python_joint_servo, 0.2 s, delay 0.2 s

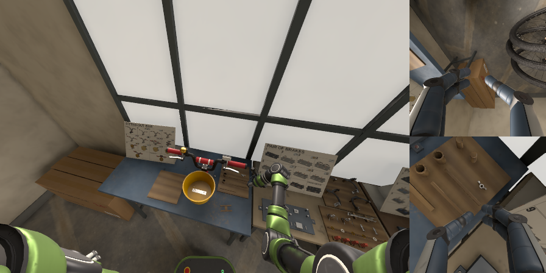R joints 22 12 83 37 -109 29, 567 -305 860, 45 14 -88, 58 -80 16, 14, tips 0 -16 145, 12 15 147, -12 15 147. L joints 76 -30 138 -20 -80 -111, 150 472 942, 34 13 -93, -74 65 -18, 25, tips 0 22 145, 12 -21 147, -12 -21 147. Torso joints 693. Base. Camera 114 0 1703, 72 1 -69, 1 -100 0
right.servo_j([0.382, 0.211, 1.449, 0.644, -1.905, 0.501])
right.gripper.move(0.014)
right.move_thumb(0.000, -0.016, 0.145)
right.move_index(0.012, 0.015, 0.147)
right.move_middle(-0.012, 0.015, 0.147)
left.servo_j([1.324, -0.525, 2.412, -0.342, -1.396, -1.929])
left.gripper.move(0.025)
left.move_thumb(0.000, 0.022, 0.145)
left.move_index(0.012, -0.021, 0.147)
left.move_middle(-0.012, -0.021, 0.147)
torso.move(0.693)
base.move(0.000, 0.000, 0.000)

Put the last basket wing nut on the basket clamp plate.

right.servo_j([0.228, 0.541, 0.998, 0.469, -1.912, 0.727])
right.move_index(0.012, 0.015, 0.146)
right.move_middle(-0.012, 0.015, 0.146)
left.servo_j([1.327, -0.525, 2.413, -0.341, -1.395, -1.932])
left.move_thumb(0.000, 0.021, 0.145)
left.move_middle(-0.012, -0.020, 0.146)
